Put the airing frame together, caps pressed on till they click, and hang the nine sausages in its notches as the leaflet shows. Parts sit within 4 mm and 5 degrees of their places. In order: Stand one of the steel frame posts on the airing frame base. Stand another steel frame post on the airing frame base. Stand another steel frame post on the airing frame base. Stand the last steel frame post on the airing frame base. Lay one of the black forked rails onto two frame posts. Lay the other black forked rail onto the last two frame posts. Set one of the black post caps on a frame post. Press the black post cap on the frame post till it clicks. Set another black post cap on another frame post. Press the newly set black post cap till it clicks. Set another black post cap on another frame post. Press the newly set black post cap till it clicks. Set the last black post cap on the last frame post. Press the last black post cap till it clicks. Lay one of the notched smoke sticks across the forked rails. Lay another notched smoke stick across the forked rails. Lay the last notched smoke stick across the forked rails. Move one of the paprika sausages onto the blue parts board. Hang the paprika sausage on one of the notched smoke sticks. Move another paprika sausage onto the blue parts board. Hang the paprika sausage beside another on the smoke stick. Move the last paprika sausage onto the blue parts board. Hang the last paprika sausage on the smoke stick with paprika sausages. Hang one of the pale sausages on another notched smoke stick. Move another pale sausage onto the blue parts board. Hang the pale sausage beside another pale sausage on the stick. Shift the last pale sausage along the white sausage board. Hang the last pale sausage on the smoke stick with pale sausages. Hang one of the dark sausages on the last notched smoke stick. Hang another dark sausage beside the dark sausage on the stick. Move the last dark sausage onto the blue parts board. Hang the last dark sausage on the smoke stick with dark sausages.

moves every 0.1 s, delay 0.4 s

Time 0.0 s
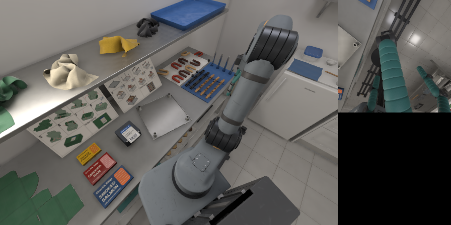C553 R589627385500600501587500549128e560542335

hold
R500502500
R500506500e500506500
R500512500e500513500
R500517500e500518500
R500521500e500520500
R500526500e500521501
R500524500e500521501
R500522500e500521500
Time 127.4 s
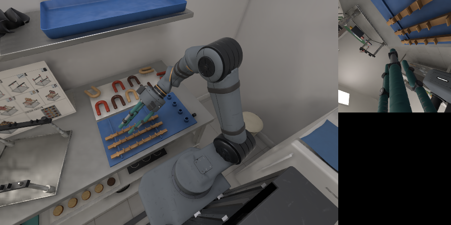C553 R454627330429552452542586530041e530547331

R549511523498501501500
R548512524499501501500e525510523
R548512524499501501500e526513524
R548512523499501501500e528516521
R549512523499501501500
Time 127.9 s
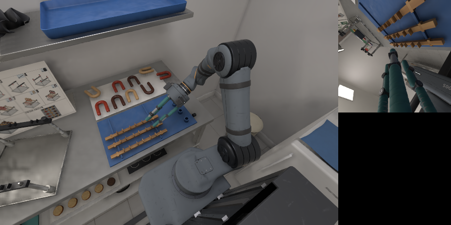C553 R478632342426548453540587527041e541551338

R549513523499501501500
R548514524499501501500
R547514524499501501500
R548514523499501501500
R548514523499501501500
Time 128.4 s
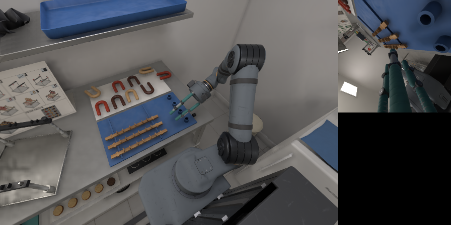C553 R508639356423545454538589524041e560562351

R544514522499501501500
R539513520499501501500
R529510515
R518506509
R508503505500500500500
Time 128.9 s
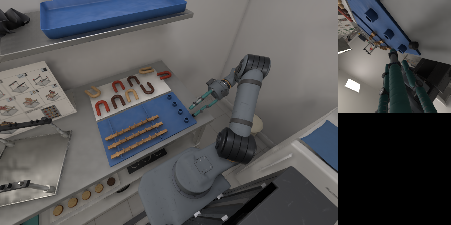C553 R534646368421542455536591520041e576577360

hold
hold
hold
R496503498
R492507495
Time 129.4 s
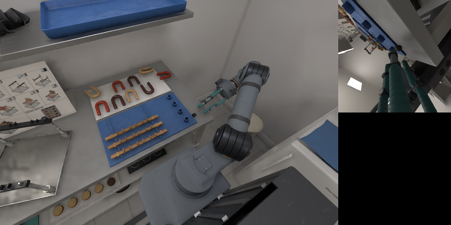C553 R544649373420540455535591519041e581586363

R487511493e496501497
R485513491501499500500
R487511492
R491508495
R496505498
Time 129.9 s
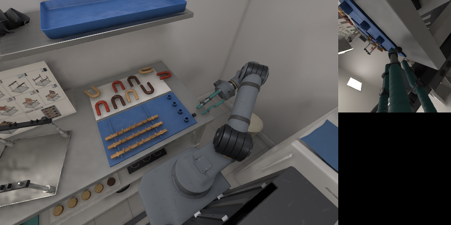C553 R541652371420541455535591520041e581585363

hold
R500500500
hold
R500500500500500500474
hold
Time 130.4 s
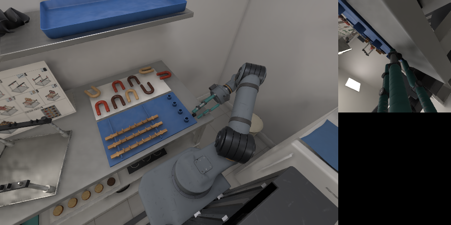C553 R536656368421541455535591521041e578586362

hold
hold
hold
hold
R500498500
R499488499500499500500
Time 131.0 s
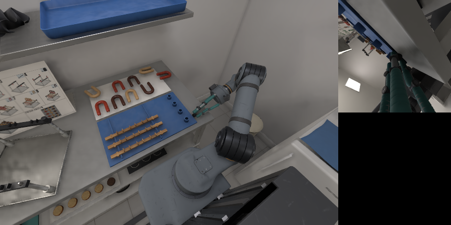C553 R536656368421541455535591521026e578585362

R496478497501499500500
R485473490504496500500
R472472482508493501500
R463477477510490502500
R459482473512489502500
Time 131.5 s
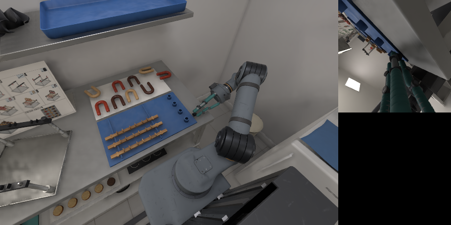C553 R535651368421542455535591522025e577581361

R459487473513488502500
R458490473514487502500
R458491473514486502500
R458492472514487501500
R458492472513487501500
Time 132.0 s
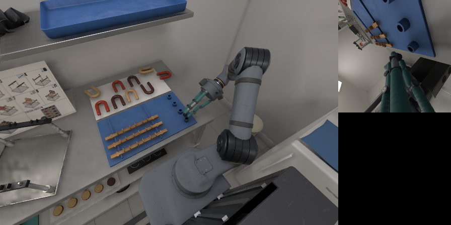C553 R516639355429550451528585546024e562561351

R458491473513487502500
R458491474514487502500
R458492474514487502500
R458491473514487502500
R458491473514487502500
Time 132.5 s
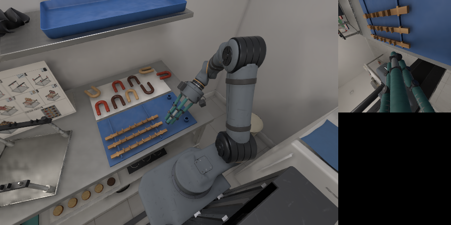C553 R492635340440562449511569571024e545547337

R457491474514487502500
R457492474514487502500
R457492474514487502500
R457491474514487502500
R457491474514487502500
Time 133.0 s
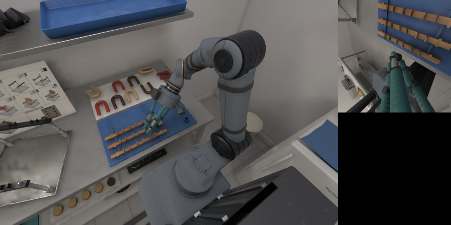C553 R469630326451574454489547587024e534540323

R456490474514487503500e480501494
R456490474514487503500e476503495
R457491474514487502500e471503496
R456491474514487502500
R456491474514487503500
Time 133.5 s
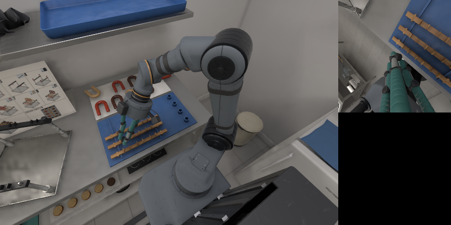C553 R445625311460584464465522591024e524538318

R457491474514487503500
R457491474514487502500
R456491474514487502500
R456492475514487502500
R457491474514487503500
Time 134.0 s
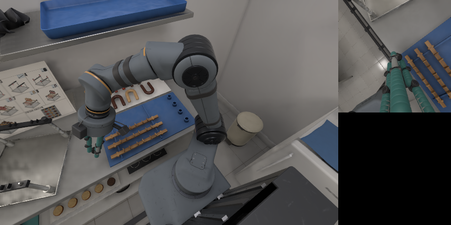C553 R421620297465591478443497582024e505541315

R457491474514488503500
R456491474514487503500
R456492474514487502500
R456495474515487502500
R457499475514487503500
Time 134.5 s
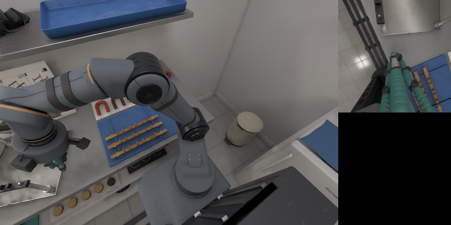C553 R400616284466594493426478564024e483545309

R464503479512489503500e465518470
R473505484509492502500e474515476
R485504492505495501500
R495502498
R500500501500500501500
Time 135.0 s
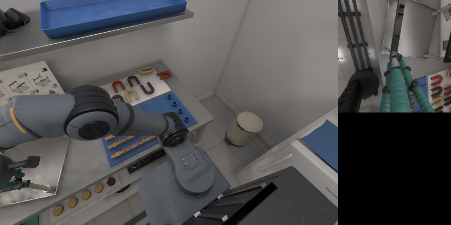C553 R375613269463592510414462534024e453554289

hold
hold
hold
R504500503500500499500
R508499505499500498500
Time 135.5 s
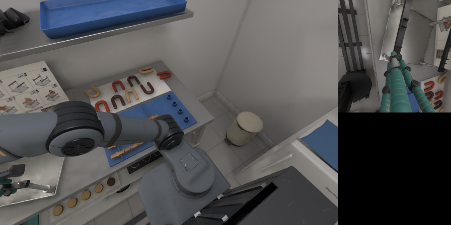C553 R370614266461591513413459529024e449556285

R511499506498500497500
R512501507499500496500
R508503505
R504504503500500498500
R501504501
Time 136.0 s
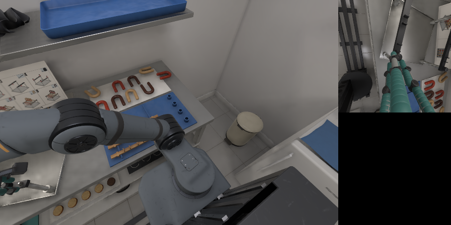C553 R373614268464592512412462529024e451555288

R500505500
R500507500
R500508500
R500507500
R500505500
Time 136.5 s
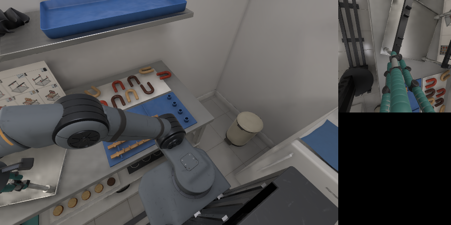C553 R376616270467594511411465529025e452555289

hold
hold
hold
R500503500500500499510
R500503500500500499506
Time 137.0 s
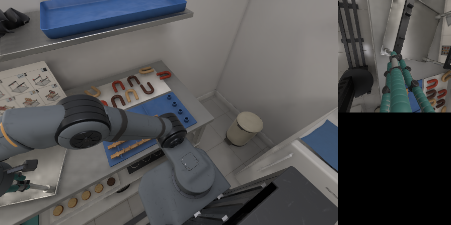C553 R375618270466593511411464529024e452556289

hold
hold
hold
R500495500
R498489501
R496487502
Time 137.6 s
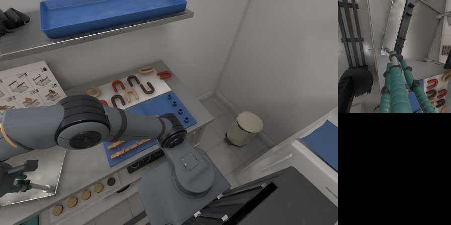C553 R376619270467594511411465530031e452556289

R493488503
R494492502
R498498501
R500500500500500501500
hold
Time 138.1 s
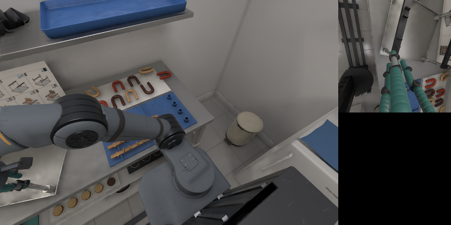C553 R374614270467594511411465529031e450555289

hold
R500500500500500500470
hold
R500501500
hold
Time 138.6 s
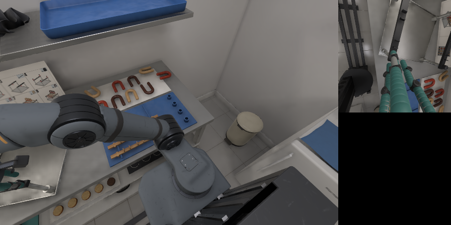C553 R373613270466593511411464530031e450554289

hold
hold
hold
hold
R500501500
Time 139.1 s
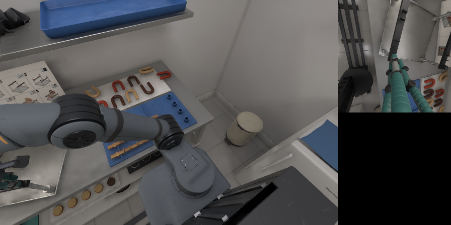C553 R373614270466593511411464530006e450555289

R500504500
R500506500
R500508500
R500511500
R501512500
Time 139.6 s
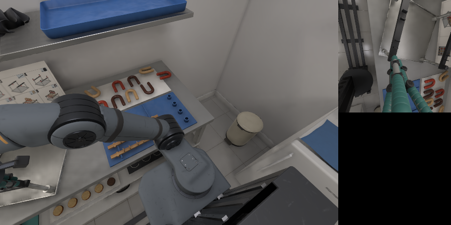C553 R373614270466593511411464530002e450555289

R501514500
R500515500
hold
hold
hold
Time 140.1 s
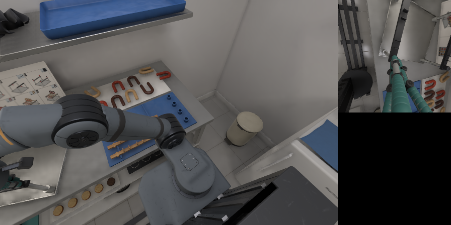C553 R373616270464593511412462529002e450555289

R500507500500500497529
R502499500500501497500
R508491504501504497500
R517486509502507497500
R529494516502511496500
R537507523503515494500
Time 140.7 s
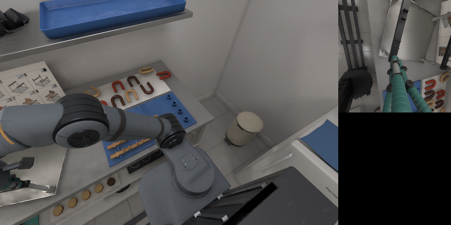C553 R374616270465593511412464529004e451555289

R540514527504517493500e514498508
R541515527505518493500
R543515526505518492500
R543515525504518492500
R542516526504518493500
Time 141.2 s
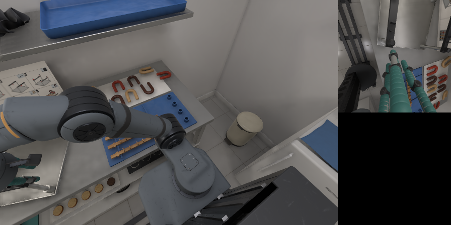C553 R388615278476595520416469545035e458551292

R543515526504518493500
R543515526504518492500
R542515525504518492500
R542515525504518492500
R542515525504518493500e509504510
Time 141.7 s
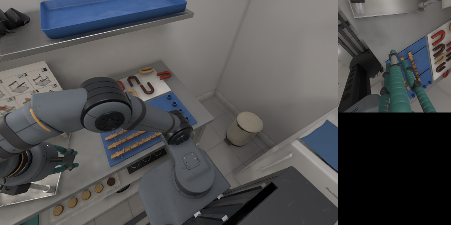C553 R411623293497595533432474569035e466549297

R542515525504518493500
R542514525504518493500
R541514524504517493500
R542514524504517492500
R541514523504517493500
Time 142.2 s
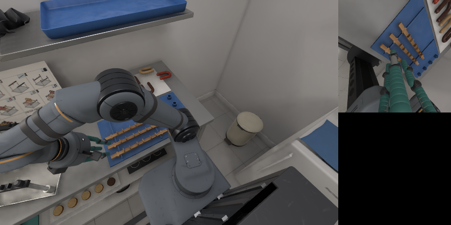C553 R432631305519591536454476585035e471549301

R539514522503517494500
R530510517503513495500
R520506512502509496500
R510503505
hold
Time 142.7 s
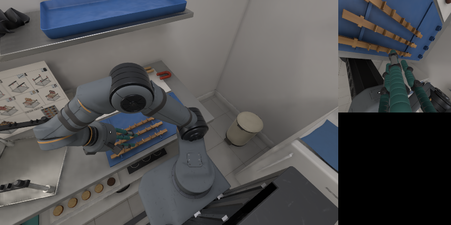C553 R458640320544584532484472595035e476551310

R500500500
hold
hold
hold
R499505500
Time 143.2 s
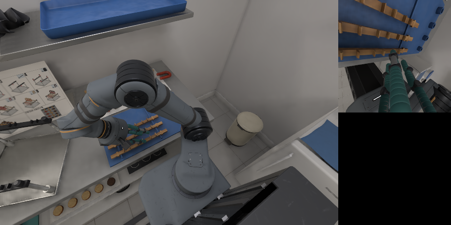C553 R465642324551581528493471595035e477551312

R498512500
R497519499e493514497
R496523499
R497520499
R497514499
R499507500
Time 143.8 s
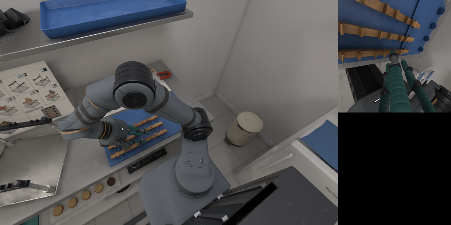C553 R465646325551581529493471595035e475555311

R500502500500501501500
hold
R500500500500500500500
R500500500500500500478
hold
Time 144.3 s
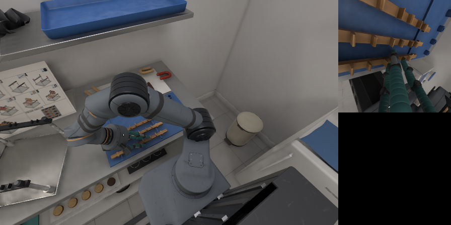C553 R463654324552581529493471595035e472559310

R500500500500499500500
hold
R500500500500500500500
hold
R500498500
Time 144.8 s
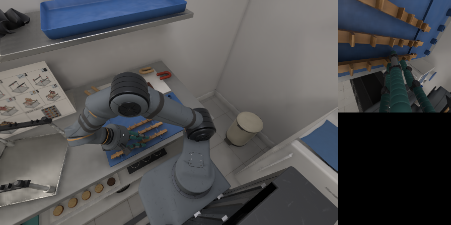C553 R463654324551581529493471595022e472559310

R500490500500500500491
R498481501
R491474501500497500500
R481471501500492499500
R467474502501487499500
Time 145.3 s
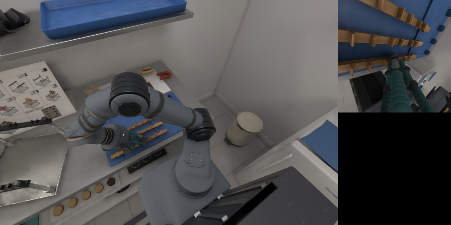C553 R463652324551581529493471595020e473558310

R455478502501483499500
R449480502501481499500
R447481502501480500500
R447479501501480500500
R447478501501481500500
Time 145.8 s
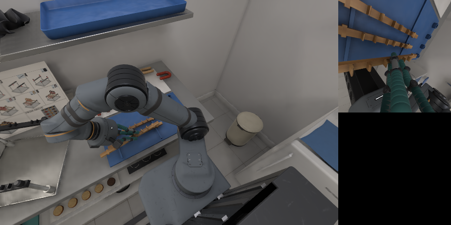C553 R450638325545581537476471593020e468553309

R447478501501481500500
R446477501501481500500
R448475501501481501500
R449474501501481501500e481504489
R449474501501482501500
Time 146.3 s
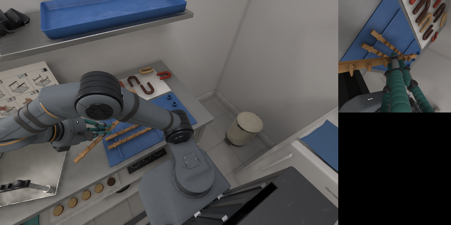C553 R421626326530581550445471578020e455553303

R450475501501483500500
R459479501501485500500
R471484500501489501500
R485491501501494501500
hold
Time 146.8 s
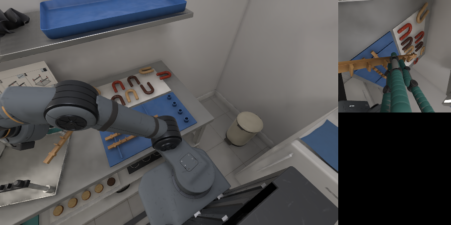C553 R396613327513581557424471558020e445554298

hold
hold
B501501500
B501507500
B499519500
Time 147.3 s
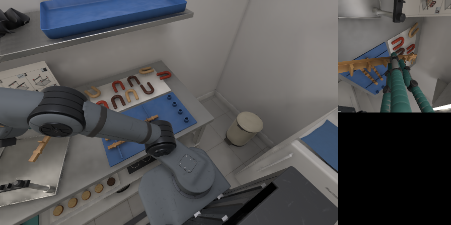C553 R385608327505581559417471548020e439555295

B500532500
B501543500
B500551500
B501557500
B501561500
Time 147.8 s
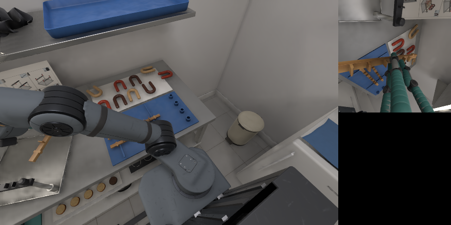C553 R385607327505581558417470548020e438555295

B500561500
B500558500
R501499500 B500552500
B501545499
B501535499
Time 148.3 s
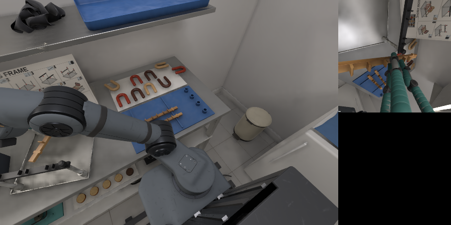C553 R386608327505581559417471548020e439555295

B500523500
B500510500
hold
hold
hold
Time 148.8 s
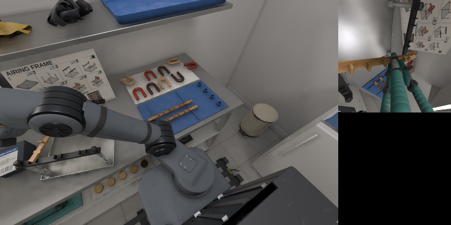C553 R386608327506581559417471548020e440555295

hold
hold
hold
hold
R489502499500496500500
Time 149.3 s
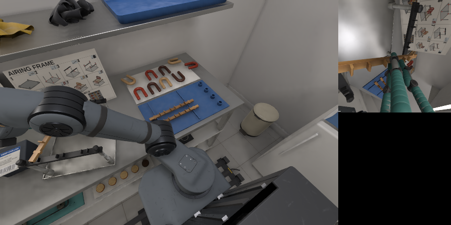C553 R385608327505581559417471548020e439555295

R476504498500492500500
R461507498501487500500
R452509498501484501500
R458508499500485501500
R470504500500489502500
R484501500500494502500
